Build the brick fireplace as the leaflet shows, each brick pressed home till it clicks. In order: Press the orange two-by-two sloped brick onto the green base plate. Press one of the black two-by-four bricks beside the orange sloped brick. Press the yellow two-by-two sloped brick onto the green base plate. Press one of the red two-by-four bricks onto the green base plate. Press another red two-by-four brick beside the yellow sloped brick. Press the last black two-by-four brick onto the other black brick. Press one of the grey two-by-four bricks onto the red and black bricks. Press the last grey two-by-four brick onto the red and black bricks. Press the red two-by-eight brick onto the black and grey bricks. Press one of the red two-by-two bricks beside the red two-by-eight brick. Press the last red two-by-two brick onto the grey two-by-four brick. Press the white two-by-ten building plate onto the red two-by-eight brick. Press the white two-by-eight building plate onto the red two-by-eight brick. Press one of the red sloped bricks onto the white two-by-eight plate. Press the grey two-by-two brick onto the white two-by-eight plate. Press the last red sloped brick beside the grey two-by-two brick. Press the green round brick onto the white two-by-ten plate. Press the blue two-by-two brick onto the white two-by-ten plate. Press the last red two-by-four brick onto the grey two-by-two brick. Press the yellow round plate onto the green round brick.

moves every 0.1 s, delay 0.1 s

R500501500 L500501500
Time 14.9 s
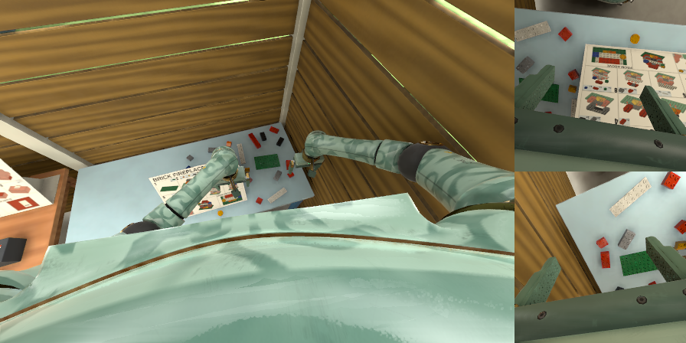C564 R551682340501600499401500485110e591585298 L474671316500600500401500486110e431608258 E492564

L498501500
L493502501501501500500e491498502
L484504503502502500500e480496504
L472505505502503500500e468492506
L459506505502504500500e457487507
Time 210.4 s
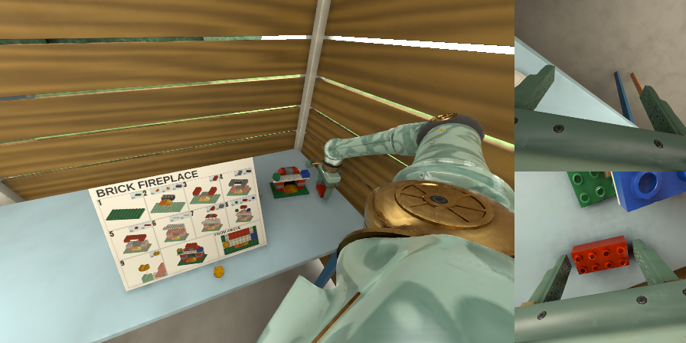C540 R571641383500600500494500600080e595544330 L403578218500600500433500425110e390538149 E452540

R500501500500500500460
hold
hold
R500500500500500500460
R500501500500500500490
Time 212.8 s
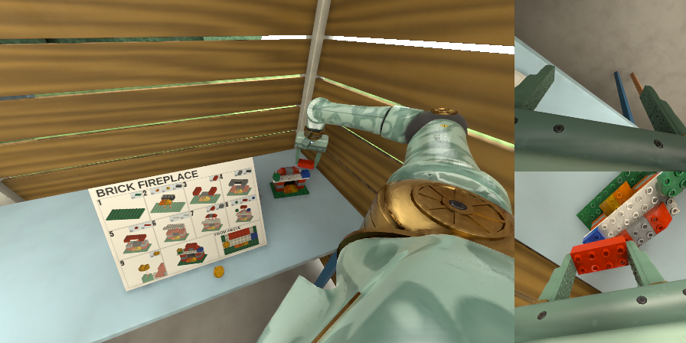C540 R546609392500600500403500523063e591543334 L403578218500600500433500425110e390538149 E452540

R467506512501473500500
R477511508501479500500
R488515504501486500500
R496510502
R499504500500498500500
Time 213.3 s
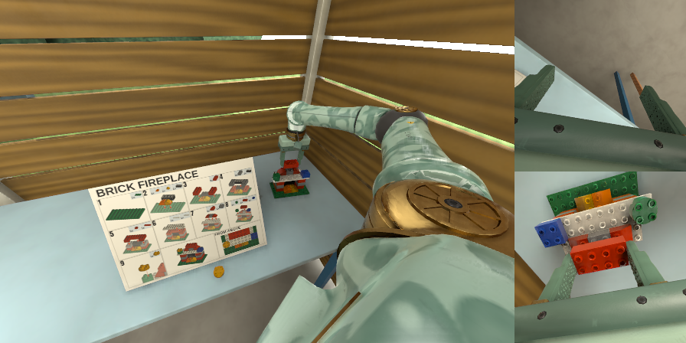C540 R534614397500600500401500483063e579545342 L403578218500600500433500425110e390538149 E452540

hold
hold
R500505500
R501508499499501500500
R501507499
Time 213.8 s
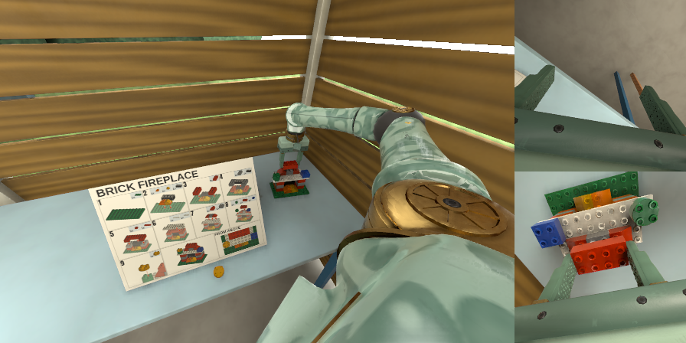C540 R533616397500600499401500483063e578545342 L403578218500600500433500425110e390538149 E452540

R500505500
R500504500
R500504499
hold
hold
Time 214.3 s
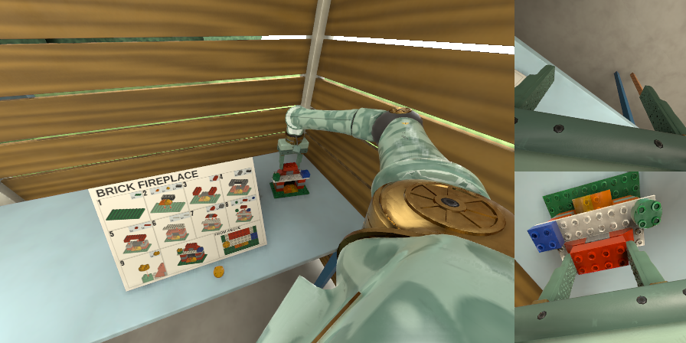C540 R533617397500600499401500483063e578546343 L403578218500600500433500425110e390538149 E452540

hold
R501505500
R501508500500500501500
R501511500
R501514500499500500500
R501514500
hold
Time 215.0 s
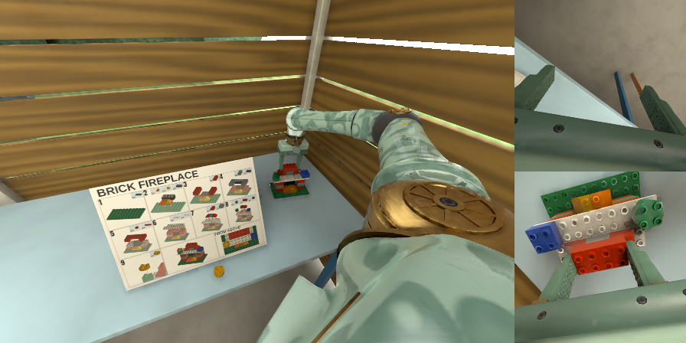C540 R533618397499600500401499483063e578546343 L403578218500600500433500425110e390538149 E452540

hold
R501510500
R501508500
R501506500
R501505500
R501503500
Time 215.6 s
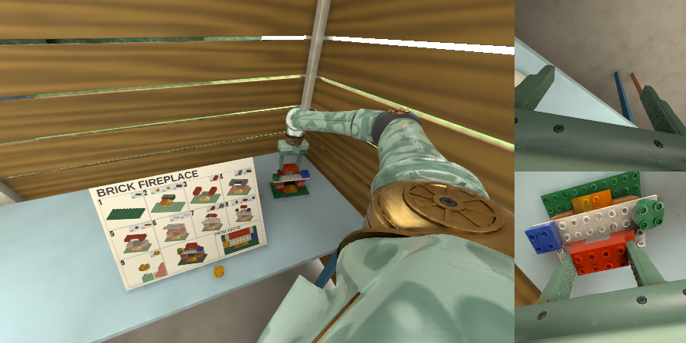C540 R533618397499600499401499483063e578546343 L403578218500600500433500425110e390538149 E452540

R501502500500500500513
hold
R500501500
hold
hold
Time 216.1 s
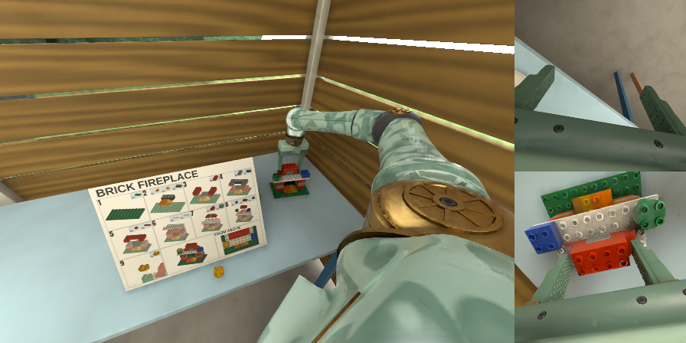C540 R533619397499600499401499483076e578546342 L403578218500600500433500425110e390538149 E452540

hold
R501482499
R500463497501500499500
R498453491
R495453483
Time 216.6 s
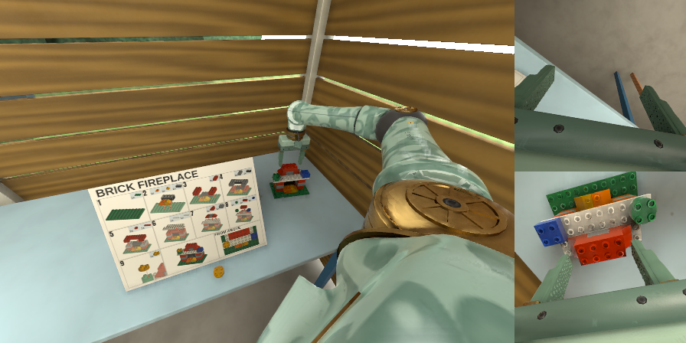C540 R533610396500600500401500483076e580544341 L403578218500600500433500425110e390538148 E452540

R492459472
R489467461499500500472
R486478453
R485487449499501500500
R484495448
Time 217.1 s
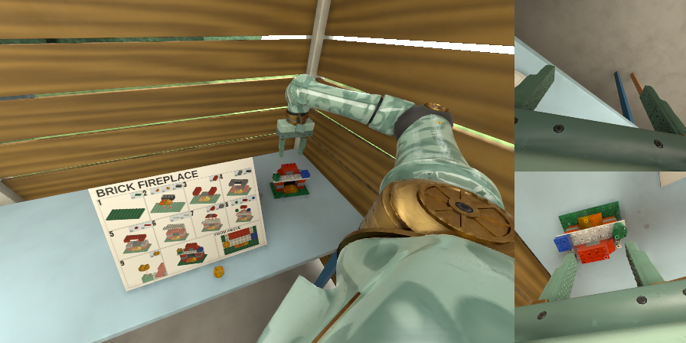C540 R527590377500600501401500483048e588541336 L403578218500600500433500425110e390538149 E452540

R483499447
R480501447
R477501448
R474502450
R472502451
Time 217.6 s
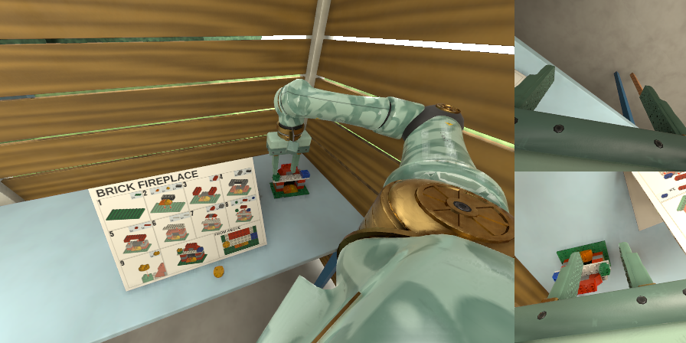C540 R518588353500600501401500484048e588541336 L403578218500600500433500425110e390538149 E452540

R468502452e471495519 Le499500500
R466502455e462491521
R464501458499501500500
R461502459
R459504462
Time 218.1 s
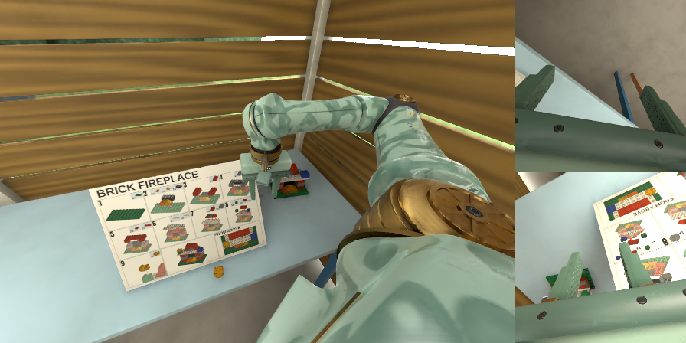C540 R501589328500600501401500485048e571539346 L403578219500600500433500425110e390538149 E452540

R458507463
R459515465
R463524468
R468535472
R474543477499501501500
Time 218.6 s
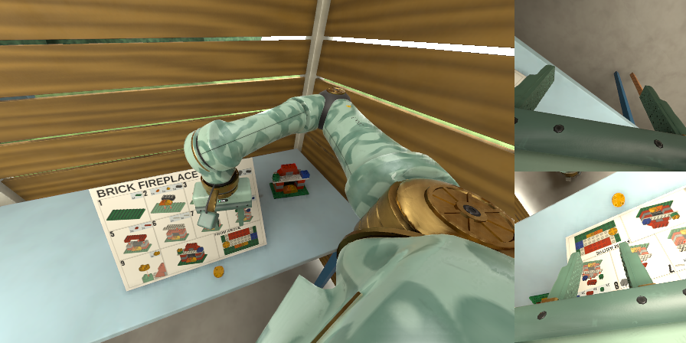C540 R479595310501600501401501485048e538539352 L403579219500600500433500425110e390538149 E452540

R481549484
R487553489
R492553492
R495549495
R498539497
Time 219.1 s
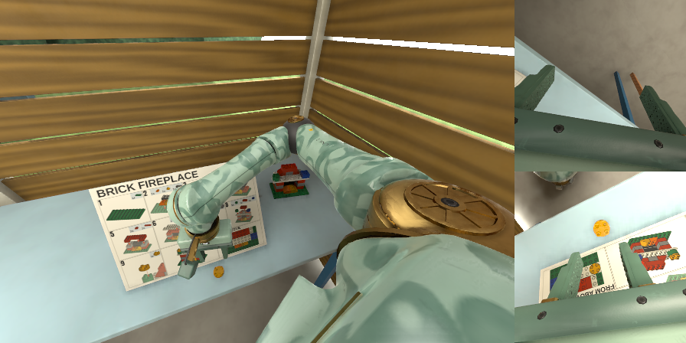C540 R470620302501600500401501486048e524555349 L403578218500600500433500425110e390538149 E452540

R499527498
R500515499
hold
hold
hold
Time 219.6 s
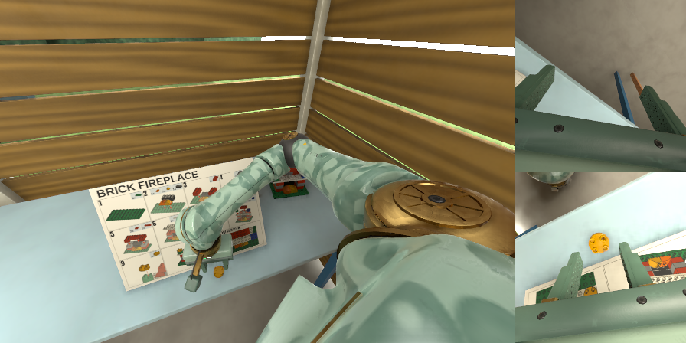C540 R469632302500600500401500486048e523563347 L403578218500600500433500425110e390538149 E452540

R501515500
R502528501
R502524501
R501513501
R500507500
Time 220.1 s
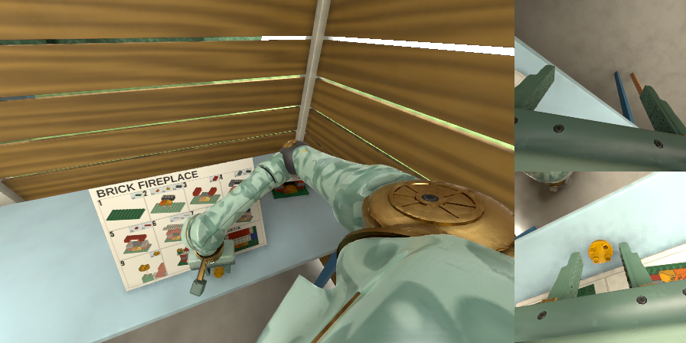C540 R470641302500600500401500486048e524568346 L403578218500600500433500425110e390538149 E452540

R500506500
hold
hold
hold
R500501499500500500460
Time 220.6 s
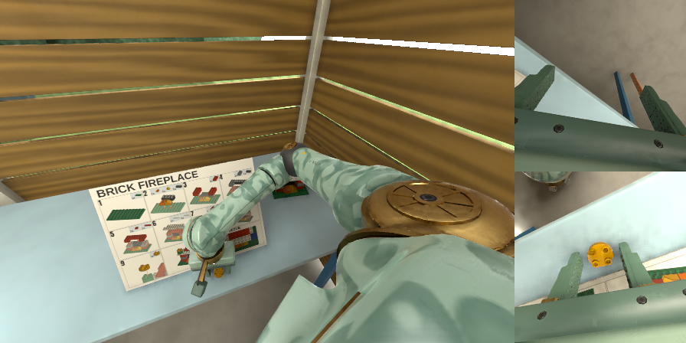C540 R470643302500600500401500486048e525569345 L403579218500600500433500425110e390538149 E452540

R500501500500500500460
R501501500500500500469
hold
hold
hold
R500482500500496500500
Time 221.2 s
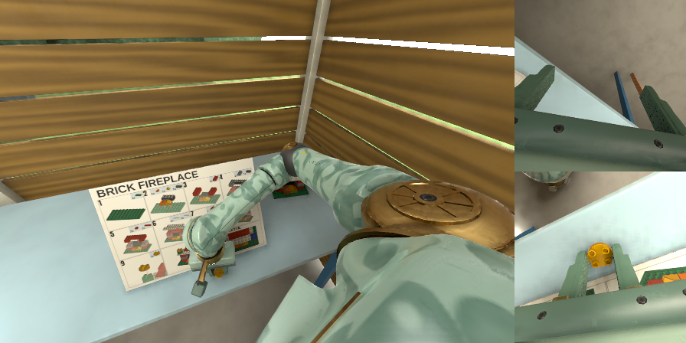C540 R470643302500600500401500486031e525569345 L403579218500600500433500425110e390538149 E452540

R500462500500492500500
R500451499500489500500
R501448499500487500500
R501447500500487500500
R501447501500487499500e499467505
